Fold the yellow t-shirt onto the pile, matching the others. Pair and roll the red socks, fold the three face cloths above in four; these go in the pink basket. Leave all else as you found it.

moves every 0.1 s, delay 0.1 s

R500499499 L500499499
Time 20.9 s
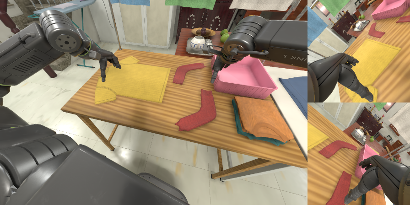C550 R564572350500600500542500591081t513490603i518589604m503590605r489590602l476588586e597519266 L456569349500600500458500409080t513510603i518411604m503410605r489410602l476412586e385552292 E525550

E496490
E488466
E475432
R501500498 L501499498 E463399
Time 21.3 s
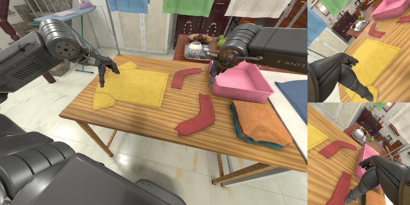C546 R561573351500600500539500592081t513490603i518589604m503590605r489590602l476588586e596520268 L453570347500600500460500408080t513510603i518411604m503410605r489410602l476412586e384553288 E523547

E455378
E453372
E458385
E468413
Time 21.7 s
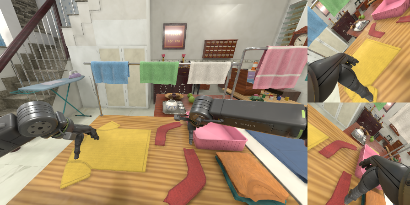C518 R538583356500600500522500597081t513490603i518589604m503590605r489590602l476588586e588531280 L433581333500600500478500403080t513510603i518411604m503410605r489410602l476412586e375563262 E513519

hold
hold
hold
hold
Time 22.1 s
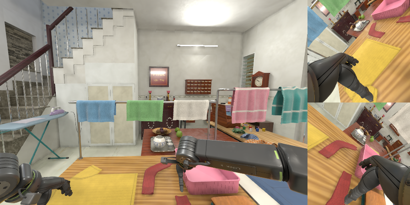C505 R527589359500600500514500599081t513490603i518589604m503590605r489590602l476588586e583536288 L424586326500600500486500401080t513510603i518411604m503410605r489410602l476412586e373569252 E508505

hold
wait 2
B500502501
B500509504
R500499499 B500520508
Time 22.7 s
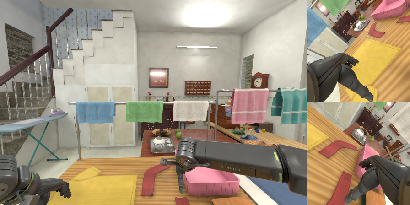C505 R527589359500600500514500599081t513490603i518589604m503590605r489590602l476588586e583536288 L424586326500600500486500401080t513510603i518411604m503410605r489410602l476412586e373569252 E508505

B500533513
B499544518
B499552522
B499558524
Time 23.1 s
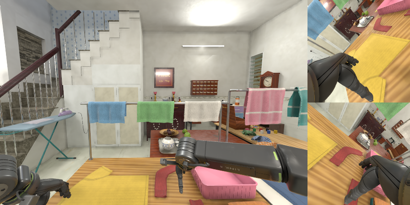C505 R526589359500600500514500599081t513490603i518589604m503590605r489590602l476588586e586536287 L424586326500600500486500401080t513510603i518411604m503410605r489410602l476412586e375569252 E508505

B499561525
B498561525
B498559524
B499554522
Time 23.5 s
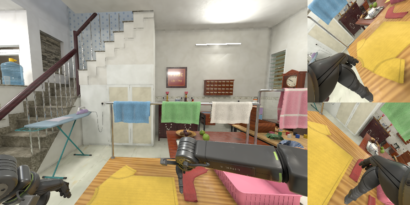C505 R527589359500600500514500599081t513490603i518589604m503590605r489590602l476588586e587536286 L424586326500600500486500401080t513510603i518411604m503410605r489410602l476412586e377569252 E508505

B499547519
B499537516
B499526511
B500514506
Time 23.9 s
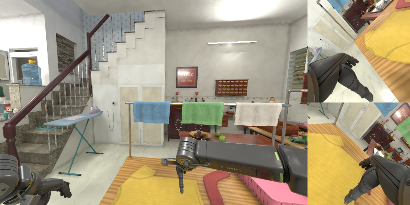C505 R528589359500600500514500599081t513490603i518589604m503590605r489590602l476588586e587536287 L425586326500600500486500401080t513510603i518411604m503410605r489410602l476412586e376569252 E508505

hold
hold
hold
hold
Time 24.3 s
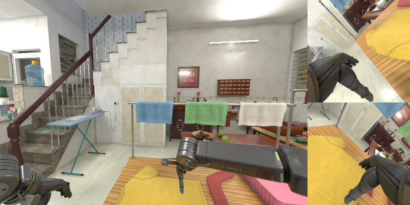C505 R527589359500600500514500599081t513490603i518589604m503590605r489590602l476588586e583536287 L425586326500600500486500401080t513510603i518411604m503410605r489410602l476412586e372568252 E508505

hold
hold
hold
hold
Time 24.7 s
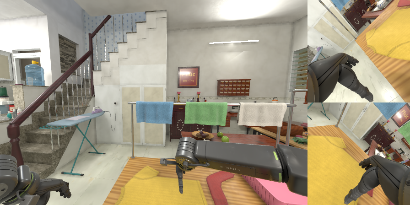C505 R527589359500600500514500599081t513490603i518589604m503590605r489590602l476588586e583536288 L424586326500600500486500401080t513510603i518411604m503410605r489410602l476412586e373569251 E508505

L501499499
hold
hold
hold
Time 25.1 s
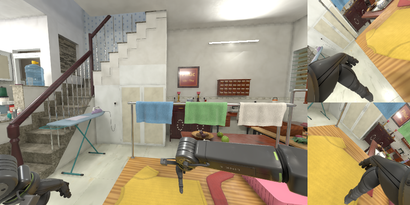C505 R527589359500600500514500599081t513490603i518589604m503590605r489590602l476588586e583536288 L424586326500600500486500401080t513510603i518411604m503410605r489410602l476412586e373569251 E508505

hold
E498510
E494535
E487569
E481601
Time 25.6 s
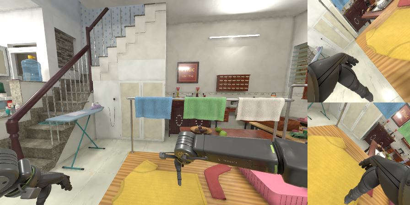C509 R525587359500600500512500599081t513490603i518589604m503590605r489590602l476588586e582535289 L423585325500600500487500401080t513510603i518411604m503410605r489410602l476412586e373567250 E507509

E478621
E477624
E480608
E486576
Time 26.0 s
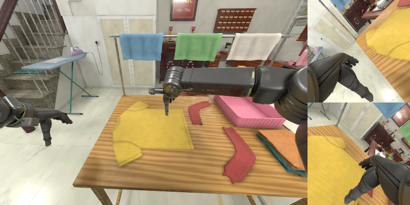C536 R513576363500600500504500600081t513490603i518589604m503590605r489590602l476588586e577524298 L415574320500600500496500400080t513510603i518411604m503410605r489410602l476412586e371557240 E502536

hold
hold
hold
hold
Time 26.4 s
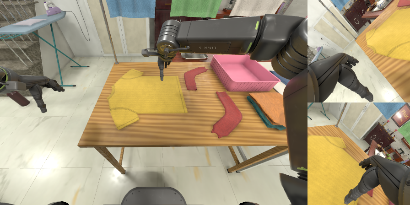C548 R509573365500600500500500600081t513490603i518589604m503590605r489590602l476588586e574520303 L411570319500600500500500400080t513510603i518411604m503410605r489410602l476412586e371553238 E500548

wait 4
L501500499
L501501499500499499500
L501503499
L502505499500498498500
Re499501501 L503507499500498497500e500507500
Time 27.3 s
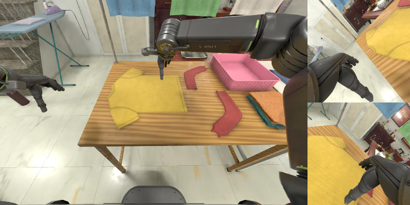C548 R509572365500600500500500600081t513490603i518589604m503590605r489590602l476588586e574520303 L411570319501600500500500400080t513510603i518411604m503410605r489410602l476412586e371553238 E500548

L504509500500497496500e501510501
L506510500500497495500e501512502
L508512501500497494500e501512502
L512513502500498494500e501515505
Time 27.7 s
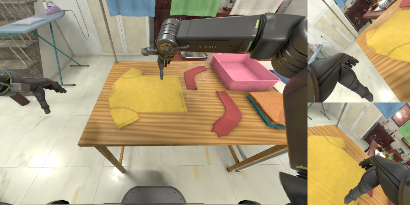C548 R509572365500600500500500600081t513490603i518589604m503590605r489590602l476588586e574520303 L412573320504600500503500400080t513510603i518411604m503410605r489410602l476412586e371555238 E500548

L515514503500498493500e502517508
L520515504500499492500e502517509
L524515505500500492500e503516513
L529515506501502492500e503516514
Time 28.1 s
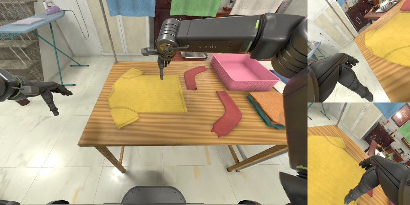C548 R509573365500600500500500600081t513490603i518589604m503590605r489590602l476588586e574520303 L416578321512599500505499400080t513510603i518411604m503410605r489410602l476412586e371560239 E500548

L534514507501503492500e504516519
L539513507501504492500e506514524
L543511507500506493500e507512529
L547510506500507495500e506509530
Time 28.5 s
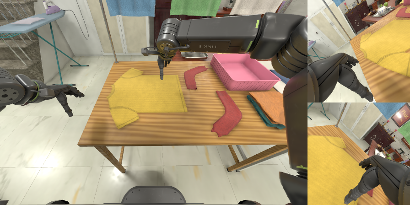C548 R509572365500600500500500600081t513490603i518589604m503590605r489590602l476588586e574520303 L426582323520598500503499400080t513510603i518411604m503410605r489410602l476412586e372565245 E500548

L549508505500508496500e508505534
L549507504501509498500e508500534
L548505502501509499500e509494535
L546505500501509501500e509489535
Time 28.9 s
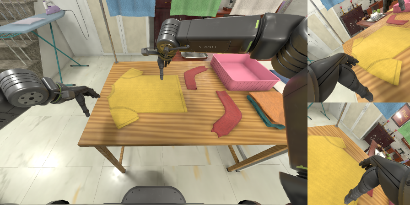C548 R509573365500600500500500600081t513490603i518589604m503590605r489590602l476588586e574520303 L440585325525597498495499400080t513510603i518411604m503410605r489410602l476412586e375567254 E500548

L542504498501509503500e508484533
L537505496501509505500e510480532
L531504496502508507500e508476528
L525505495502507507500e507473523
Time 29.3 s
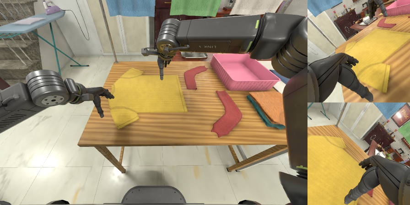C548 R508573365500600500500500600081t513490603i518589604m503590605r489590602l476588586e574520303 L453587325522597497486500401080t513510603i518411604m503410605r489410602l476412586e377563265 E500548

L518505495502505508500e506472519
Re499501501 L513505495502504509500e507472517
Re500501501 L508505496501503509500e507472514
L504505497502502509500e506474511
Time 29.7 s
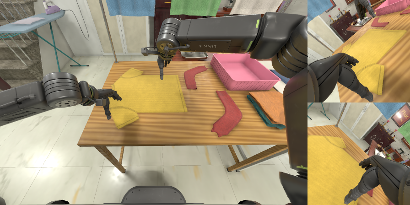C548 R508572365500600500500500600081t513490603i518589604m503590605r489590602l476588586e574520303 L460589324514599498479500402080t513510603i518411604m503410605r489410602l476412586e379555271 E500548

L501504497501501508500e505475508
L499503498502500507500e505478506
L497502498501500506500e505480504
L497502499501500505500
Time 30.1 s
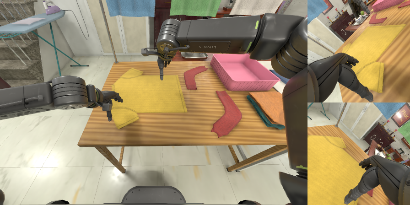C548 R508573365500600500500500600081t513490603i518589604m503590605r489590602l476588586e574520303 L460590323505600499478500403080t513510603i518411604m503410605r489410602l476412586e381547274 E500548

L497501499e502490501
Le501493500
hold
L500499499500500501500
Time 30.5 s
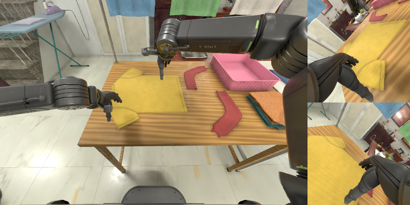C548 R508573365500600500500500600081t513490603i518589604m503590605r489590602l476588586e574520303 L459591323501600500478500403080t513510603i518411604m503410605r489410602l476412586e382543274 E500548

L501499499
hold
hold
hold
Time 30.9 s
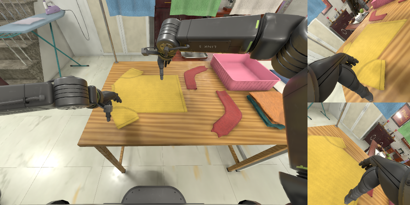C548 R508572365500600500500500600081t513490603i518589604m503590605r489590602l476588586e574520303 L459591323500600500478500403080t513510603i518411604m503410605r489410602l476412586e382542275 E500548

hold
hold
L501499498
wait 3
R506501495500497500500t500501501i500499501m500498500r500498500l500499501 L501499499t500499500i500501500m500502500r500502500l500501501
R512503492500493500500t500507501i500493501m500493500r500493500l500495503 Lt500493501i500507501m500507500r500507500l500505503
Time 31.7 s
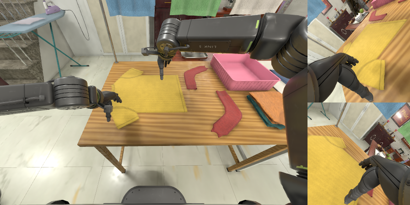C548 R508572365500600500500500600081t513490603i518589604m503590605r489590602l476588586e574520303 L459591323500600500478500403080t513510603i518411604m503410605r489410602l476412586e382542275 E500548

R521507486500488500500t500511501i500488501m500488500r500488500l500491504 L502500499t500489501i500512501m500512500r500512500l500509504
R528510483500484500500t500515501i500490500m500488500r500488500l501491504 L502501499t500485501i500514501m500512500r500512500l501509504
R532515480500482500500t500513500m500488500r500488500l501492503 L503503499t500487500i500512500m500512500r500512500l501508503
R533518480500480500500t500506500i500493499m500493500r500494500l500491502 L502504499t500497500i500501500m500501500r500506500l500505502
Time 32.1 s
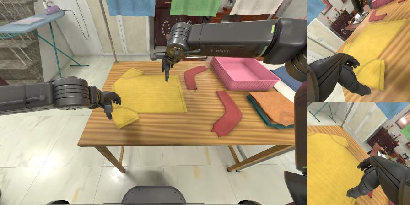C548 R514575362500600500487500599061t513503605i518576606m503577605r490577602l477579590e581521301 L459591323500600500478500403061t513497605i518425606m503423605r490423602l477421590e382542275 E500548

R531522480500480500500t500505500i500496500m500495500r500495500l500493501 L502505499t500487500i500507500m500505500r500506500l500507501
R529524480500480500500i500496500m500496500r500496500 L502507499t500496500i500503500m500504500r500503500
R527527481500480500500t500504500i500499500m500499500r500497500 L502508499t500497500r500503500
R526528482500479500500t500511499i500495500m500498500e532519482 L502509499501500500500t500495499i500502499
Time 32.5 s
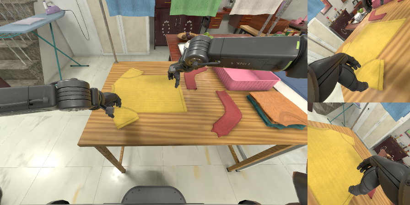C548 R524581356500600500467500594049t513509605i518571606m503570605r490570602l477571592e595526295 L460593323500600500478500403045t513488605i518431606m503429605r490430602l477429592e382543276 E500548

R524530483499479500500t500501500i500499500m500499500e528519483 L502510499t500501500i500501500m500502500
R523532483499480501500t500498500i500499500e524518484 L502512499t500502500
R521533484500481500500e522520485 L503514499i500499500
R519535485500482500500 L503517499
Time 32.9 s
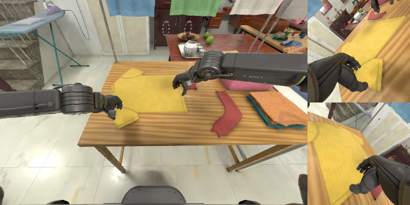C548 R531591351500600500447500585045t513512605i518569605m503569605r490569602l477571592e604532290 L460596323500600500478500403044t513489605i518432605m503431605r490431602l477429592e382544276 E500548

R517539486500484500500 L503524499
R515542487500487500500 L502531499
R512540489500490500500 L501532499
R509534491500492500500 L501528499
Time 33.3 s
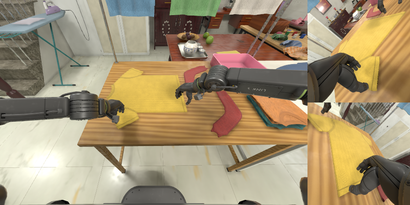C548 R536603347500600500433500574046t513510605i518569605m503569605r490569602l477571592e609539286 L461604323500600500478500403046t513490605i518431605m503431605r490431602l477429592e383547278 E500548

R506522494 L501519499
hold
hold
hold
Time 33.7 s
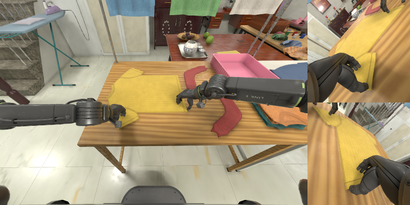C548 R538610345500600500429500571046t513510605i518569605m503569605r490569602l477571592e611543285 L461610323500600500478500403046t513490605i518431605m503431605r490431602l477429592e384551279 E500548

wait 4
L499500500
hold
hold
L500499499
L500499499
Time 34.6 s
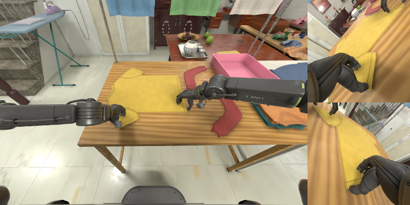C548 R538610345500600500429500571046t513510605i518569605m503569605r490569602l477571592e611544285 L461610323500600500478500403046t513490605i518431605m503431605r490431602l477429592e384551279 E500548

R500499498
hold
L500500499
R499503500 L500503499
R498507501 L500507499
R498511501 L500511499
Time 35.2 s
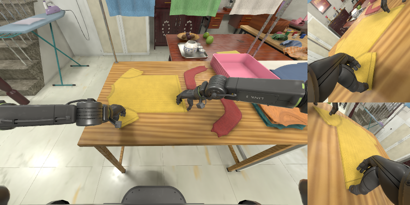C548 R538611345500600500429500571046t513510605i518569605m503569605r490569602l477571592e611544285 L461611323500600500478501403046t513490605i518431605m503431605r490431602l477429592e384551279 E500548

R498512501 L500512499
R498510500 L500510499500499500500
R498507499 L500506499
R499506499
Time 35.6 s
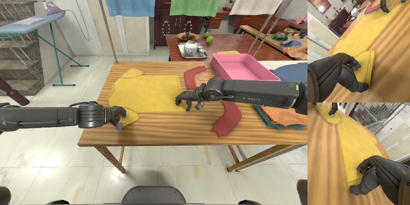C548 R538613346500600501429499571045t512510604i517568605m503568605r490569602l477571592e610545287 L461613323500600501478501402045t512490604i518431605m503431605r490431602l477429592e384553280 E500548

R499504499499499500500 L500504499499500500500
L499503499
R500503499i501501500 L500502499
Rm500502501
